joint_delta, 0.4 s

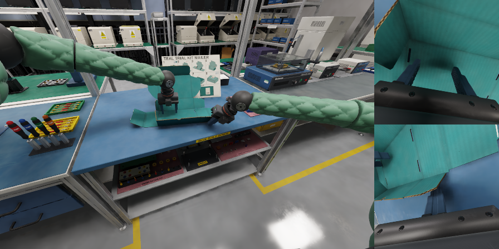R joints 88 67 -92 127 79 -51 69, 679 -215 24, 37 46 -80, 0 -87 -50, 0. L joints 113 21 -121 96 101 -63 69, 826 -1 27, 17 0 -99, 0 -100 0, 70. Torso joints 466. Base. Head -8 38. Camera 147 -15 457, 77 -11 -62, -14 -99 0

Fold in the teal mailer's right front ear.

R510454511407624456395500 L494494491500495512507500 T499 B500500501
